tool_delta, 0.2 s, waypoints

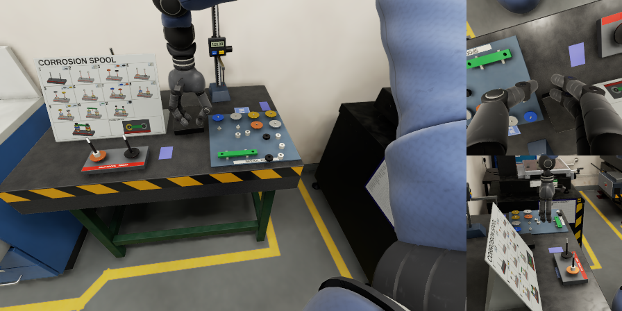R -140 406 605, -1 100 0, -98 -1 19, 23, tips 0 -24 177, 15 22 178, -15 22 178. Base. Camera 531, 0 69 72, 100 0 0

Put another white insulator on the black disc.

R475453515501500506501t500500500i500500500m500500501 B500500500
